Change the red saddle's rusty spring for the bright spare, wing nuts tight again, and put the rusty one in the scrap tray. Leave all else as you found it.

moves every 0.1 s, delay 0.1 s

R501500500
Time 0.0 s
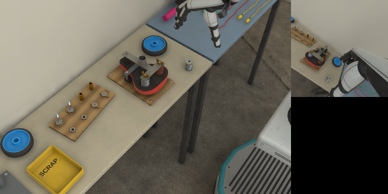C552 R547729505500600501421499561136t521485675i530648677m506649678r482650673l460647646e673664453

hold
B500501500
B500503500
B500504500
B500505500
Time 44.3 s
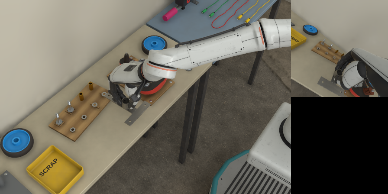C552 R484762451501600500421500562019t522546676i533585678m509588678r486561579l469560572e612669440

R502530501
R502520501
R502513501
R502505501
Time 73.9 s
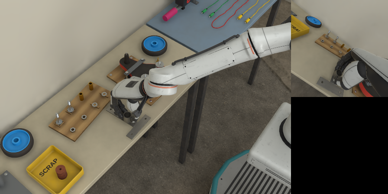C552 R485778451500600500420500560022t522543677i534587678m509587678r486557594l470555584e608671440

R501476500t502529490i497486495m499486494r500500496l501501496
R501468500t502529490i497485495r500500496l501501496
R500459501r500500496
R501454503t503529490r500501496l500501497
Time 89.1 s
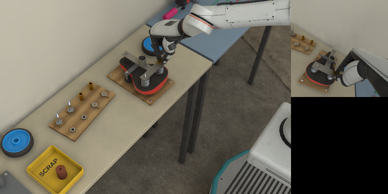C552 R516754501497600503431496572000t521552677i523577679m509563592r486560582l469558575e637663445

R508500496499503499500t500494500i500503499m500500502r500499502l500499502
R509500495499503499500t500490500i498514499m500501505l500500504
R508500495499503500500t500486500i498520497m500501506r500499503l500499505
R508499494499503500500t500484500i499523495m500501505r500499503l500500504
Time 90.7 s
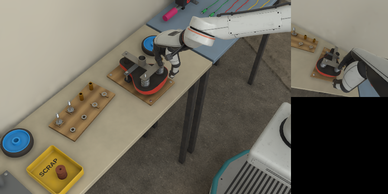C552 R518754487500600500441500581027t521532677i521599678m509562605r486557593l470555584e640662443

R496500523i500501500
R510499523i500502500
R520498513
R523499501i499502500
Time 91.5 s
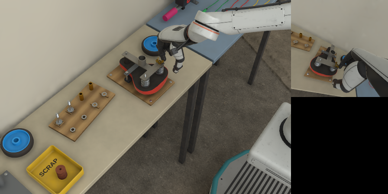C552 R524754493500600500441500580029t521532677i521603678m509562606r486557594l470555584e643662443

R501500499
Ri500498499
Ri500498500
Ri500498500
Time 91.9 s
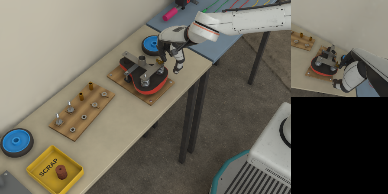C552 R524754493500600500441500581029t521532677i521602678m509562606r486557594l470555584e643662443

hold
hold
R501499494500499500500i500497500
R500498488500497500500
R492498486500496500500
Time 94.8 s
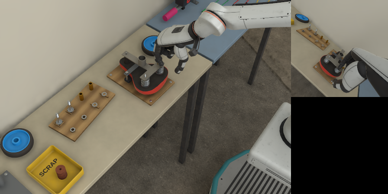C552 R522755490500600501413499549027t521532677i521600678m509562605r486557594l470555584e646662442

R490500521499495500500i500501500
R503499522499496501500i500502500
R512499518500497501500
R516499510500497501500
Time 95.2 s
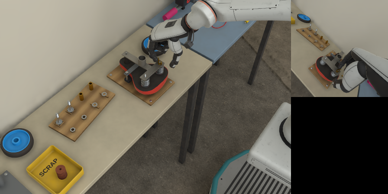C552 R519755498501600500410501543028t521532677i522601678m509562606r486557594l470555584e639662445

R515499503500499501500
R509499497500507500500
R504500493500515499500i500497499
R501500491501519499500i500496499
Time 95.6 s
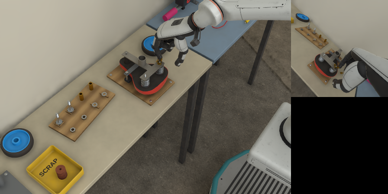C552 R523755499500600499412500547030t521532677i521604678m509562606r486557594l470555584e643662444

R500500492501520500500
R499500493500520500500i500496500
R498499494500519499500i500495500
R498499494501519499500i500495499
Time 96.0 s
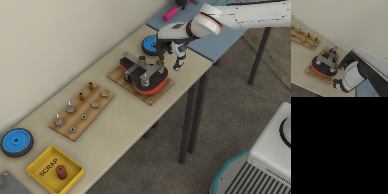C552 R523755496499600499430500571030t521532677i521604678m509562606r486557594l470555584e644662443

R498500494501519499500i500494499
R498500494500519499500i501494499
R497500494500520499500i501494499
R497500494500520499500
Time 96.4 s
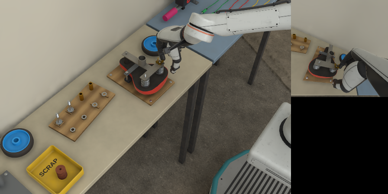C552 R522755494500600500453500588029t521532677i521603678m509562606r486557594l470555584e639662444

R497500494500519499500i501493499
R496500494500519499500
R496500495500518499500i501492499
R498500496500511500500
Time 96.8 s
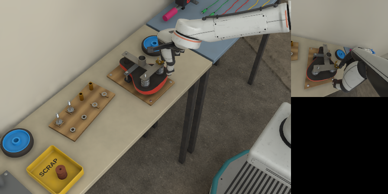C552 R520755492500600500480500598029t521532677i521603678m509562606r486557594l470555584e631663445

R499500497500504500500
Ri501491499
hold
Ri501490499
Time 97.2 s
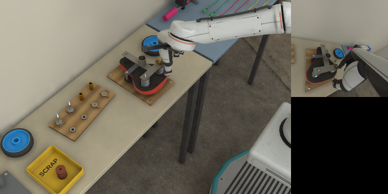C552 R519755492500600500487500599029t521532677i521603678m509562606r486557594l470555584e627664445

R500499501
R500496504i501489499
R499489503
R499481502500498500500
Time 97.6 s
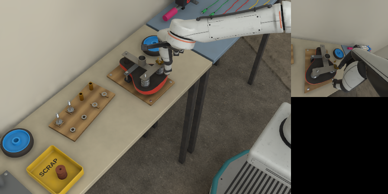C552 R519754493500600500487500599027t521532677i522599678m509562606r486557594l470555584e627664445

R499480505501494500500i500495499
R499485512501489500500i499503500
R498489521500485501500i499507501
R497493527500483501500i499507501
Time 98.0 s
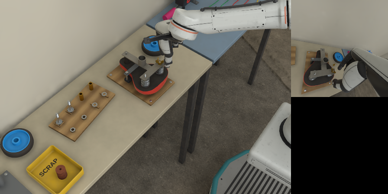C552 R518747496501600501475500597025t521532677i522595677m509562606r486557593l470555584e630664445

R497496532500482502500
R496498533501482502500i500502500
R496499534501482502500
R496500534501482502500
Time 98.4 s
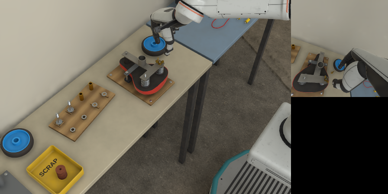C552 R516746510501600501450500586028t521532677i521601678m509562606r486557593l470555584e632663447

R497502532501482502500
R497506528501482502500
R498511522501483502500
R499516518501483502500
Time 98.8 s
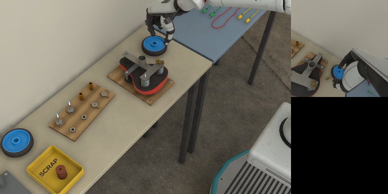C552 R514748523500600501428499569028t521532677i522601678m509562606r486557593l470555584e630664451

R500523512500482502500
R500528506500482503500
R501532503500482503500
R502532501501483502500
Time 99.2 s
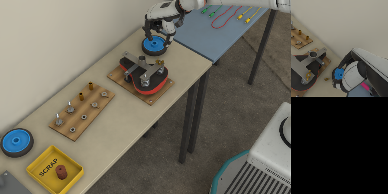C552 R514759527498600501412498547028t521532677i522601678m509562606r486557593l470555584e627665456

R502532500500484502500
R501529500500485502500
R501522501500489501500
R501515499499493501500
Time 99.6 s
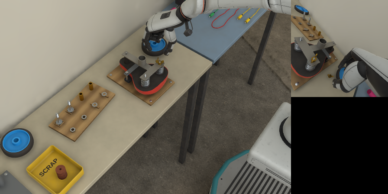C552 R514772527497600502403496525028t521532677i522601678m509562606r486557593l470555584e622668462

R501507499499496501500
hold
hold
hold
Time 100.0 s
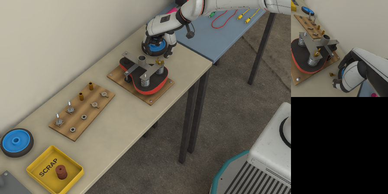C552 R514775527496600501402496520028t521532677i522601678m509562606r486557593l470555584e620669465

hold
hold
hold
R501499499
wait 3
R501505499500499500500t500506500i500495500
R502510498
R502513497500499500500t500506500i500495500
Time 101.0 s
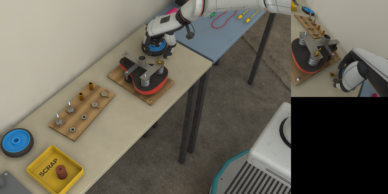C552 R514777527496600501402496519024t521535677i522599678m509562606r486557593l470555584e620669465

R502511498t500505500i500494500
R502507499t500504500
Rt500505500i500494500
Rt500505500i500494500
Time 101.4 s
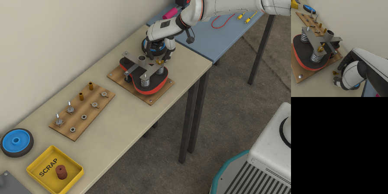C552 R514781526496600500402496519015t521541677i522592678m509562606r486557593l470555584e619670466

Rt500505500i500494500
Rt500505500i501494500
Rt500505500i501494500
Rt500505500i501494500
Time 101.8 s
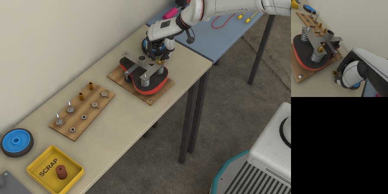C552 R514781526496600500402496519005t522547677i523585679m509562606r486557593l470555584e619670466

Rt499505500i500494500
Rt499505500i500494500
Rt500505500i501494500
Rt500506500
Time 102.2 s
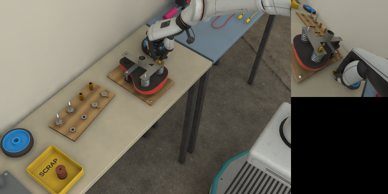C552 R514781526496600501402496519000t521553677i523578679m509562606r486557593l470555584e619670466

Rt501503499i501496499
Rt501506497i501493497m500500497r500500497l500501498
Rt501509496i501490496m500499495r500500496l501500496
R501498500t500506498i500495498r500500496l501501496
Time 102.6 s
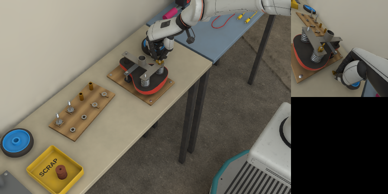C552 R514781526496600501402496519000t521555677i524575678m509562604r486557592l470556583e619670466

R500492500m500500495r500500496l501501496
R500484500m500500495r500500496l500501497
R501473499500503500500r499500496l500501497
R501465499500507500500m500500496r499501497l500501497
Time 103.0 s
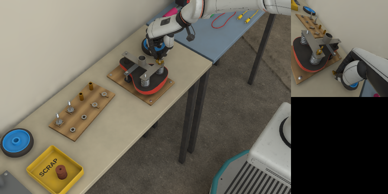C552 R514776526496600501402496519000t521555676i523576678m509562597r486557587l470557578e620669465

R500456498500509500500t501505498i501494498m500501496r499501497l500501497
R499451496500511500500t501507498i501493498r500501497l500501497
R497451487500513499500t501508498i501491497m500501497r500501497
R493456475500514499500t502509497i502490496m500501497r500502498l500501498
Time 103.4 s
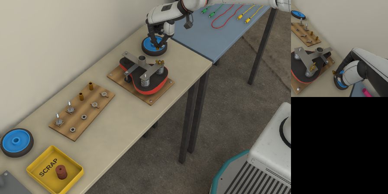C552 R513757525495600501406495534000t521555676i523575678m509562593r486558583l469558575e626666458

R490469462501513499500t502511497i502489496m500501497r500502498
R487483453501513499500t502512496i502489496l500501499
R486494448500512499500r499502498
R486499448500511499500i502488496
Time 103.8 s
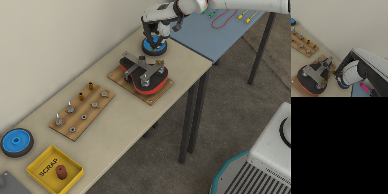C552 R509746508496600503415495553000t521556676i524575678m509564590r486560580l469559573e632664450

R487502451500511500500m500500499l501500499
R488506456500511500500
R492510469499508499500
R496512482499506499500
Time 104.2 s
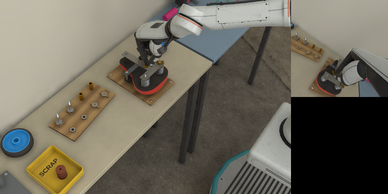C552 R503748488496600504425495566000t521556676i524575678m509564589r485561579l469560572e632663446

R499508493
hold
R501500500t501509497i501490496
Rt501505499i501494498
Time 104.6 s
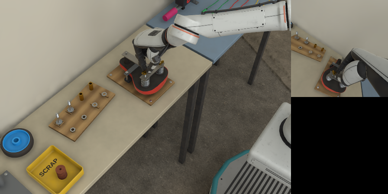C552 R502751485497600503427496569000t521556676i524575678m509564589r485561579l469560572e630664445

Rt501504499i501495499m500500501r500500501l501499501
Rm500500502r500500502l501499502
Ri501495498m500500503r500499502
hold
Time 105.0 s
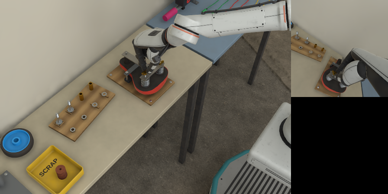C552 R502751484497600503427496569000t521555677i524575679m509564590r485561581l469559573e630664445

hold
hold
hold
R501499501
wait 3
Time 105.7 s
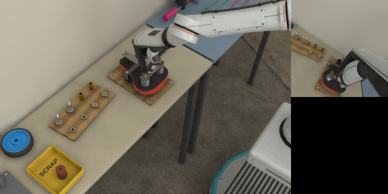C552 R502751485497600503427496569000t521555677i524575678m509564592r486560582l469559574e630664445

R503500500
R505501500
R504502501
R501502503500501501500
R500502503
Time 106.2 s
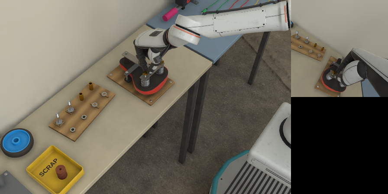C552 R503752485497600503427496569000t521555677i524575678m509564592r486560582l469559574e631664445

R501502502500500500500
R502502501
R502502500
R501503500
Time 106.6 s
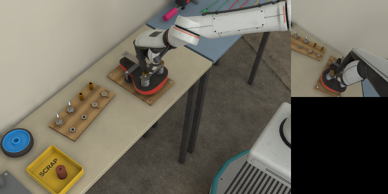C552 R503753485497600503428496569000t522555677i524575678m509564592r486560582l469559574e630664445

R501502500
R501501500
hold
hold
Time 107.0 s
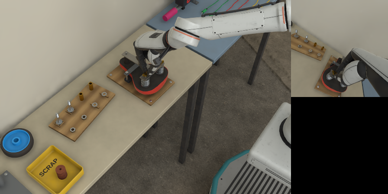C552 R503754485497600503428496569000t522555677i524575678m509564592r486560582l469559574e630664445

R501500498500501500500t501503499i500498499
R500500496500503500500t500499500i500499500
R500500496500503499500i500501500
R501500496499503499500t500498500i500501500
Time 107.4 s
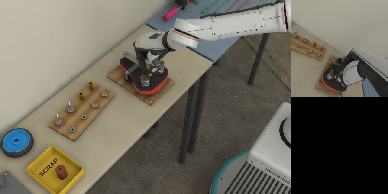C552 R503754485497600503430496571000t521554676i523577679m509564592r486560582l469559574e629664445

R504500496499503500500t500497500i500501499
R507499496499503500500t500497500i500501499
R508500496499503499500t500492500i499508499m500500503r500498503l500499502
R508500496499502499500t501487500i499513498r501496505l500500504
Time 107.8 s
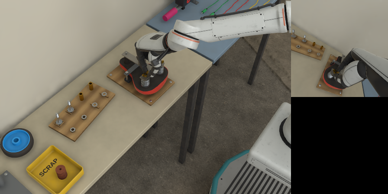C552 R504754483498600502433497574001t521551676i523583679m509564592r486560582l469559574e630664445

R509500495499502499500t501484500i499519498m500497507r500498509l500499505
R509499495500503499500t500486500i499521498m500500506l500500505
R507498495500503500500t500492500i500509500m499501505r500501505l500499502
R506498494499503500500i500499501m499500506r500500503l500500502
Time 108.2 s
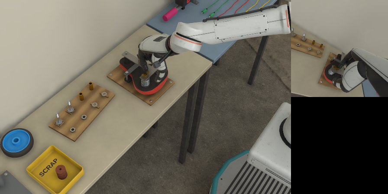C552 R507754481499600502436498577029t521533676i521605676m509563600r486557591l469558580e631663444

R507499494499503499500i500495502l501500502
R506499493499503499500m500500502r500500502
R505500492499503499500i500497500m500500501l501499502
R505499491i500496500
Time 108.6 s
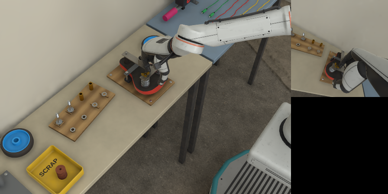C552 R510754478499600500439499580030t521531676i522604678m509562604r486557594l469557582e633663444

R503499489500501499500
R499499486i500496499m500500501l500499501
R490500485i500496499
R482500489
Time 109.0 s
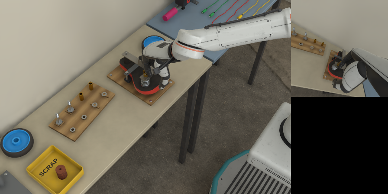C552 R510754473500600501441500581028t521531676i521601678m509562605r486557594l469556584e633663443

R479500502l501500501
R483500515
R496500523499500501500
R510499523i499502500
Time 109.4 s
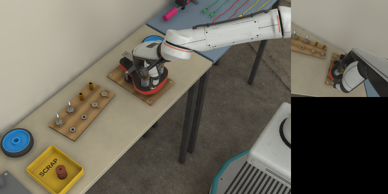C552 R502754475501600500441500580027t522531677i522598677m509562605r486557594l470556585e625665443

R520498513i499502501
R524499502i499501501
R518499494i499500500
R510499491
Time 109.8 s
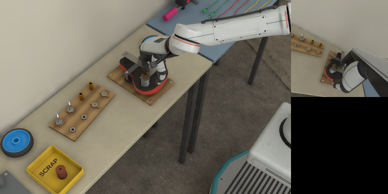C552 R509754479500600500441500580029t522531677i521602679m509562605r486557594l470556585e631663444

R504499493
R503500497
Ri500498500
R501499500
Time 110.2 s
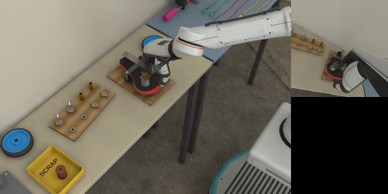C552 R510754477500600500441500581029t522531676i521602678m509562606r486557594l470556585e633663443

hold
hold
hold
R501499494500499500500
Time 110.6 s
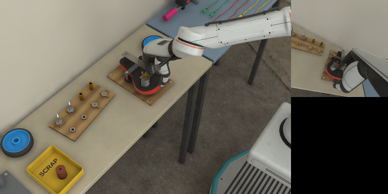C552 R510754477500600500441500581029t522531676i521602678m509562605r486557594l470556585e633663443

R499499488500497500500i501498499
R492499486500496500500
R485499490500496500500
R481500501500495500500
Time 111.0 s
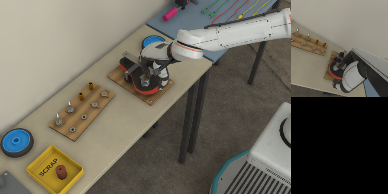C552 R508754472500600500438500578028t522531676i522599677m509562605r486557594l470556585e632663443

R483500513499495500500
R494500522499495501500
R507499524500496501500i499502501
R519498517500496501500
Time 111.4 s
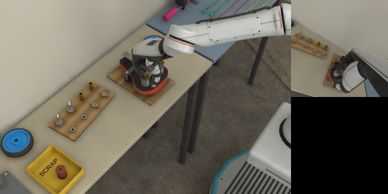C552 R503755477501600500432501573027t522531676i522599677m509562605r486557594l470556585e627664444

R525498507500496501500i499502500
R522498493500495501500i499500500
R515499483500495500500
R502500479500496500500
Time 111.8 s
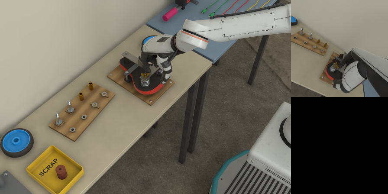C552 R511754478500600500427500568030t522531677i521603678m509562606r486557594l470556585e636663444

R489500482500496500500
R481500494500495499500i500498500
R479500506500495499500
R487500518499495500500
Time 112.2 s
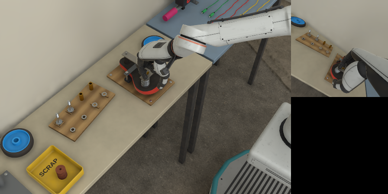C552 R506754473501600501423500563028t522531676i521600678m509562605r486557594l470556585e634663444

R498500524499495501500
R512498522499496502500
R522498514500496501500i500500499
R524498501500496501500
